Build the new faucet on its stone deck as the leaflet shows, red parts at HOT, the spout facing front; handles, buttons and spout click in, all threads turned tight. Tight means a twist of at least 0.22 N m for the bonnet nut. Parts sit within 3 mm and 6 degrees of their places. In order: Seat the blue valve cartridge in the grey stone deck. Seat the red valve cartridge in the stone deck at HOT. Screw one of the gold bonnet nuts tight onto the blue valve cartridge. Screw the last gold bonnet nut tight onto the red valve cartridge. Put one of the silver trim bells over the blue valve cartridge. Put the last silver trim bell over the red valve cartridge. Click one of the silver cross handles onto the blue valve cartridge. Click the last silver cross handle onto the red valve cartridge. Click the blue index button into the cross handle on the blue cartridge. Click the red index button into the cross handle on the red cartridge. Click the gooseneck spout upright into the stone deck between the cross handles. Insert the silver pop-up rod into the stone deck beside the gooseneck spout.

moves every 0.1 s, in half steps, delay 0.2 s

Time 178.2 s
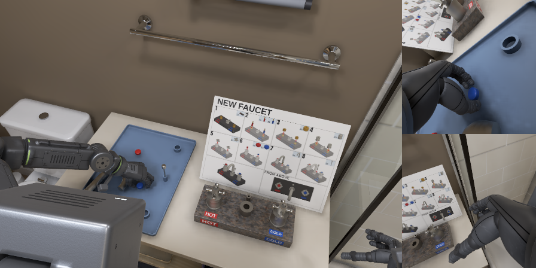C546 R585654317448566555581518556081t513490603i518589604m503590605r489590602l476588586e581641207 L450715395498599515400500491031t513483604i520439605m505438605r491466555l482467550e375629356

Lt500502500
hold
Lt500496500i500505500m500505500
hold
Lt500496500m500505500
Lt500496500i500505500m500505500
Lm500505500
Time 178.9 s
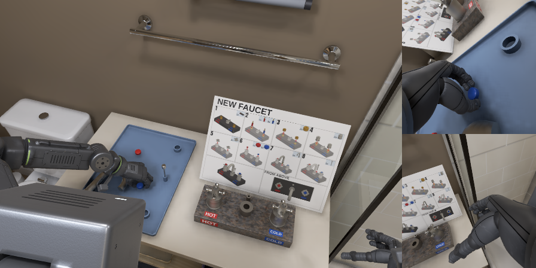C546 R585654317448565555581518556081t513490603i518589604m503590605r489590602l476588586e581641207 L450715395498599515400500491024t513480604i520443605m505443605r491466556l482467550e375629356

Lt500497500i500505500m500505500
Lt500501500i500505500m500501500
Lt500498499i500501499m500501499
Lt501490498i499503499m500504498r500500498l500500498
Lt502483495i499505498m499507497
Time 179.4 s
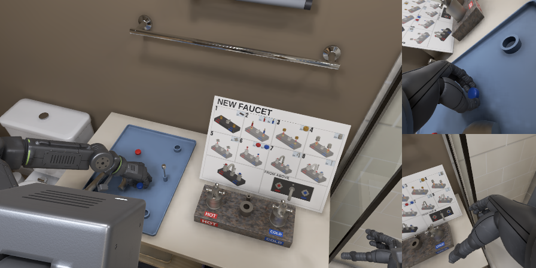C546 R585654317448565555581518556081t513490603i518589604m503590605r489590602l476588586e581641207 L450715395498599515400500491019t513479604i520448606m505447606r491466556l482467550e375629356

L501482498500502500500t501487497i499505499m499506498r500500497l501500498
L502452496500506500500i499507498m500507498l501499498
L511416494500512500500r500500498
L525390489500518500500t501488497r500500498l500500498
L544380485500522500500t501485496i499507498m499508497r500500498l500500498
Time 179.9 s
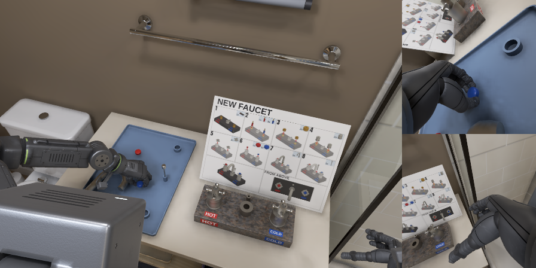C546 R585654317448566555581518556081t513490603i518589604m503590605r489590602l476588586e581641207 L450711395498599515400499493016t513476604i520447605m505448605r492466553l482467548e375629356

L565382479500524500500t501483495i499508497m499508496r500500498
L585394473500524500500m499509496r500500498l500500498
L600408468498524499500r500500498
Re500502500 L611422464498524499500r500499498l500499498e566472554
L618436461498524499500e578470560
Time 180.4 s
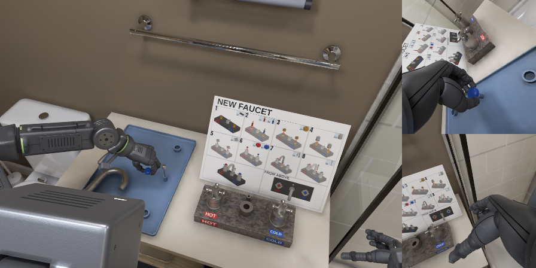C546 R585654317448566555581518556081t513490603i518589604m503590605r489590602l476588586e581641207 L462688391501599515400499508015t513476604i521448605m505449605r492466550l482467545e374625355

L624446459500524500500e591470561
L626456458501524498500r500499499l500499499e605472559
L629464457501524498500
L632472456501524498500
L632478456501524498500
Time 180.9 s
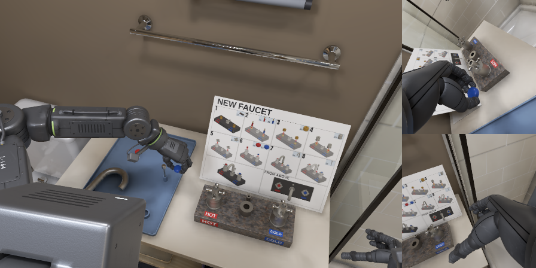C546 R585654317448566555581518556081t513490603i518589604m503590605r489590602l476588586e581641207 L487676383503599514403499525015t513476604i521448605m505449605r492465548l482465543e391620367

L632484456500526500500e632486533
L634490457500526500500
L634494457501524498500
L634500457499524497500
L632504456499524497500e636516496
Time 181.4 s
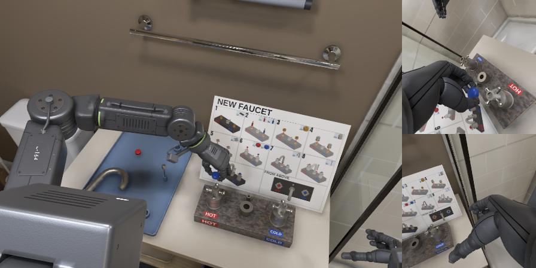C546 R585654317448566555581518556081t513490603i518589604m503590605r489590602l476588586e581641207 L515672374505599514409499542015t513476604i521448605m505449605r492465548l482465543e417616375

L634508457499524497500e641522485
L631514458501524498500e641528474
L628524459501524498500e640538462
L623532461501522498500e636542452
L603542467502520496500
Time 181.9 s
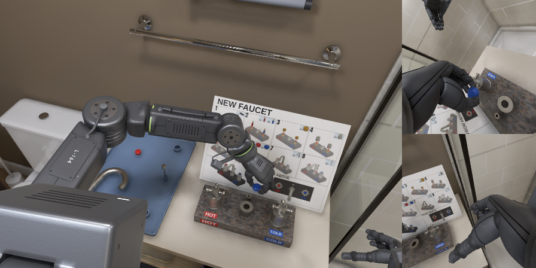C546 R586654317448565555581518556081t513490603i518589604m503590605r489590602l476588586e581641206 L543673365507599512418499558015t513476604i521448605m505449605r492465548l482465543e446619373

L572552478502514496500
L538548489502510496500
L512532497501504498500
L500514500
R496498498
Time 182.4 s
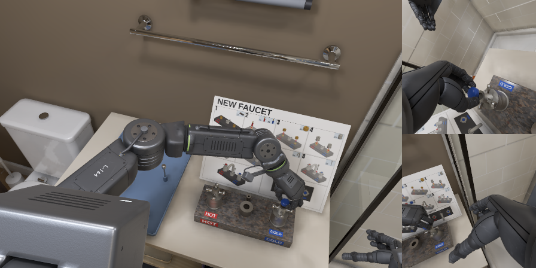C546 R586654317448565555581518556081t513490603i518589604m503590605r489590602l476588586e581641206 L561682359509599511426499567015t513476604i521448605m505449605r492465548l482465543e467628364

hold
hold
hold
hold
L496498500
L493498501
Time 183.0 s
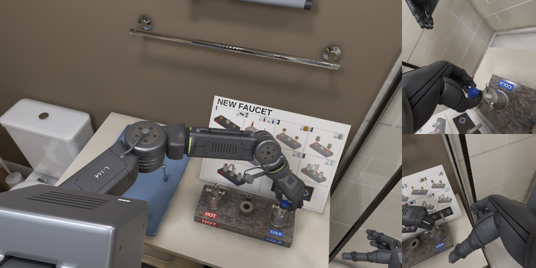C546 R586654317448565555581518556081t513490603i518589604m503590605r489590602l476588586e581641206 L561684359510599511426500567015t513476604i521448605m505449605r492465548l482465543e468629364

hold
hold
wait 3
L498496499497500501500
L498500499
L497504501
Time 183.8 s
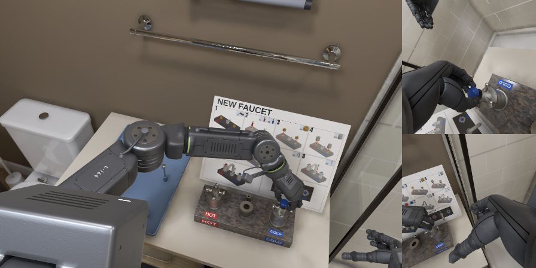C546 R586654317448565555581518556081t513490603i518589604m503590605r489590602l476588586e581641206 L560683360510599511426500567015t513476604i521448605m505449605r492465548l482465543e467629364

L497510501
L496512500
L496514498
L496512498
hold
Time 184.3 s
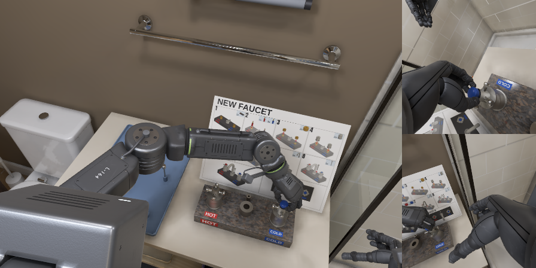C546 R586654317448565555581518556081t513490603i518589604m503590605r489590602l476588586e581641206 L560685360509599510426500567015t513476604i521448605m505449605r492465548l482465543e468630363

hold
hold
Lt500484495i498508498m500508497r500499499
Lt500492498i499504499m500504499
Lt501500500i501500500m500500501r500501500
L497500501t500501500i500499500m500499500r500501501
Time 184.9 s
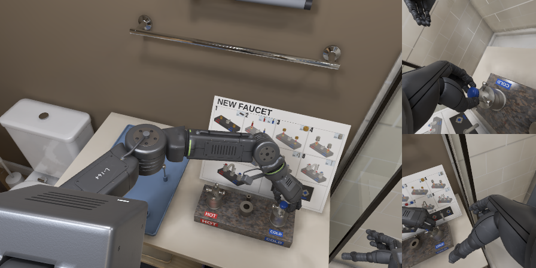C546 R586654317448565555581518556081t513490603i518589604m503590605r489590602l476588586e581641207 L560686360509599510426500567015t512476604i520448605m505449605r492464547l482465543e468631363

L497498501t500501500i500498500m500498500
L496490500497500503500t500502500i500498500m500498499
L496484500494500504500t500503500i500497500m500497500
L496478498492500507500t500505500i500494500m500494500r500500502l500501501
L498478499492500507500t500502500i499495500r500500503l501502504
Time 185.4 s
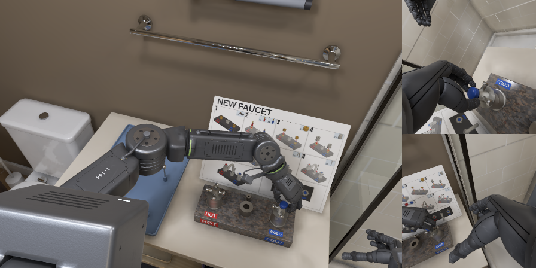C546 R586654317448565555581518556081t513490603i518589604m503590605r489590602l476588586e581641207 L560686360508599509426500567020t512479604i521446605m505446605r492465548l482465543e468631363

L498482499r500501503l500501503
Lm501498500r500502503l501502503
Lr500502503l500501504
hold
Lr500500502
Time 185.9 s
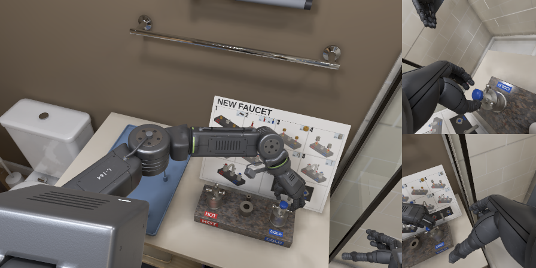C546 R586654317448565555581518556081t513490603i518589604m503590605r489590602l476588586e581641206 L561682360504600505426500567029t512481604i520440605m505440605r492466552l482467547e470630362

hold
Lt500495500i500504500m500505500r500499502
hold
Li500505500m500505500
Lt500496500i500505500m500505500
Li500505500m500505500
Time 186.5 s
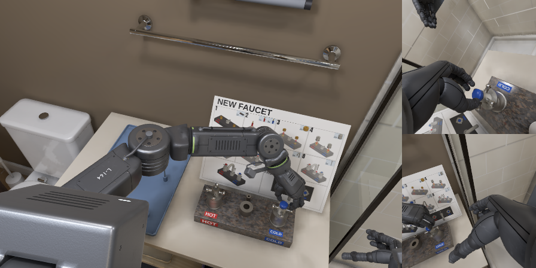C546 R586654317448565555581518556081t513490603i518589604m503590605r489590602l476588586e581641206 L560682360505600505426500567021t512477604i520444605m506444605r492466555l482468550e470630362

Lt500497500i500505500m500505500
Lt500496500i500505500m500505500
Lt500496500i500504500m500504500
Lt500496500
Lt500498499m500502499
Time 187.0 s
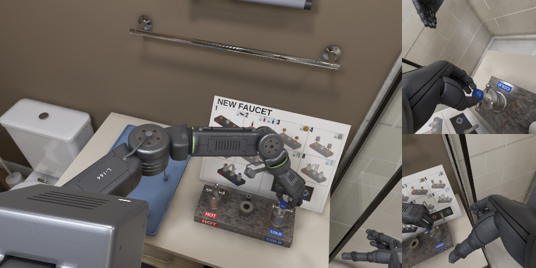C546 R586654317448565555581518556081t513490603i518589604m503590605r489590602l476588586e581641206 L560682360505600505426500567009t513473604i520451605m506451606r492466556l482468550e470630362

Lt501493498i499504499m499504498r500500499
Lt500499500i500501500m500501500r499500500
L496502498t500494498i499503499m500503499r500500499
L496506498t501489496i499505498m500505498r500500497l501499498
L496510498t500501501i500498500m500498500r500500501l501500500
L496512500i501497501r500500501l500500501
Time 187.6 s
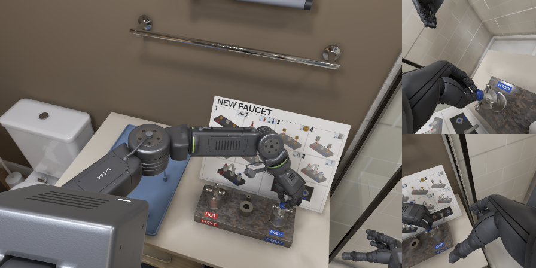C546 R586654317448565555581518556081t513490603i518589604m503590605r489590602l476588586e581641206 L560682360505600505426500567000t513467603i519454605m505455605r491466555l482468550e470630362

L496516500t499505502
L496522500t499506502m500498501
L496526500t499507502
L497530501t500509503
L497534501t500510504
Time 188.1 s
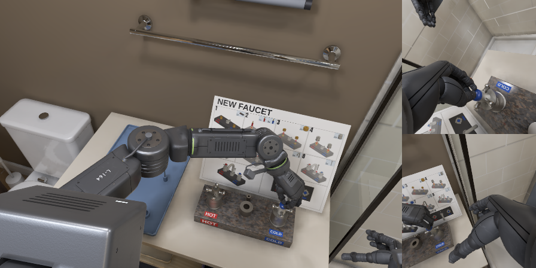C546 R585654316448565555581518556081t513490603i518589604m503590605r489590602l476588586e581641207 L560683360505600505426500567000t513463602i520453605m505454604r492466555l482467550e470631362

L499502502500500500500t500511503m500498501
Lt500503501i499503499m500501500
L499502502t501498499i499505498m500503499r500500498l501500498
R497498501 Lt500496498m500504498
Lt499494498i499504498m500504498r500500497
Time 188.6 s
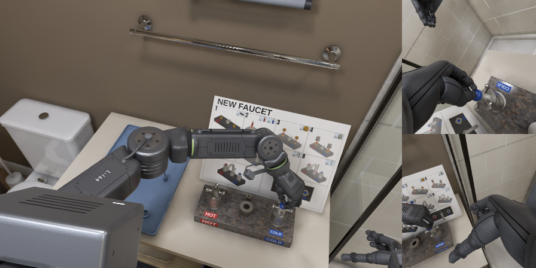C546 R586655316448565555581518556081t513490603i518589604m503590605r489590602l476588586e581641207 L561683360505600506426500567000t513464603i520453605m505453605r492466555l482467550e471631361

Lt500494498l501500498
L494500499i499504499
L482482505500498500500t500501500i500499500m500497501l500500499
L467460516500496500500t499516503i501487502m500484503r500500501l500500501
L436446535502490501500t499529503i501478501m500479502r500500503
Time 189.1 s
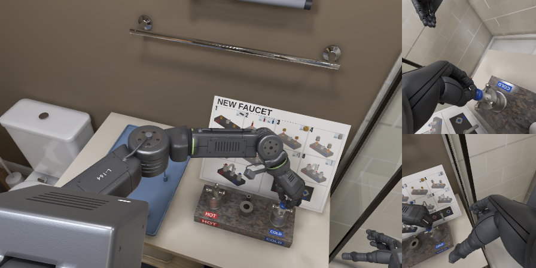C546 R586654317448565555581518556081t513490603i518589604m503590605r489590602l476588586e581641207 L561683360505600505426500567000t513462602i519454604m505456603r492466552l483467547e470631362

L406448552502486501500t499528502i500476501m500476501e405462549
L385460564503484499500i500485499l500500502e385466551
L374470570501484498500e379474544
L371478571501484498500r500500501e377482534
L370484573500482500500i500499500
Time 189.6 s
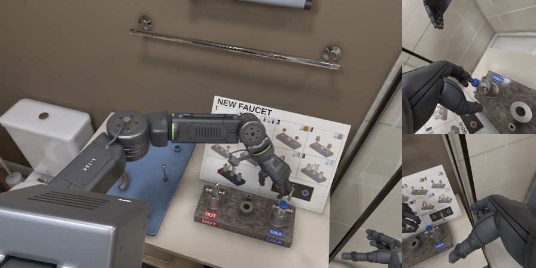C546 R586654317448565555581518556081t513490603i518589604m503590605r489590602l476588586e581641206 L548675368505600507421499561047t512490605i520430606m505430606r492466555l482467548e456625370

L370488573502482501500
L370492573502482501500
L370496575502484501500e386502499
L370500575502484501500e391502493
L370502575502484501500e403500487
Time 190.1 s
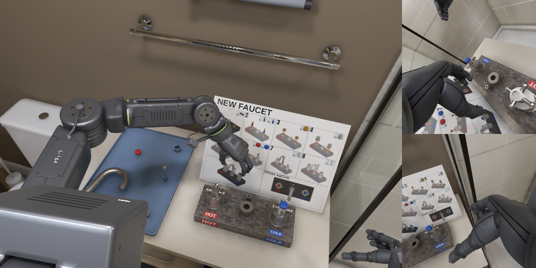C546 R586654317448565555581518556081t513490603i518589604m503590605r489590602l476588586e581641206 L522671383505599509414500551052t512493605i520428605m505428606r492466556l482467550e429623376

L370506573502482501500e406504484
L373510572502482501500e412510480
L373512572503482499500e420510479
L373518572503482499500e427510476
L375522573503482499500e436510476
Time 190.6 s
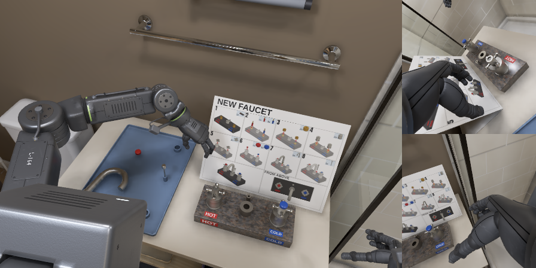C546 R586654317448565555581518556081t513490603i518589604m503590605r489590602l476588586e581641206 L496672400504599511408499540052t512493605i520428605m505428606r492466556l482467550e408623374

L376530571502484501500e445512475
L376536569504484502500e456516480
L379542568504484502500e463514481
L382552567504482500500
L387564565503482499500
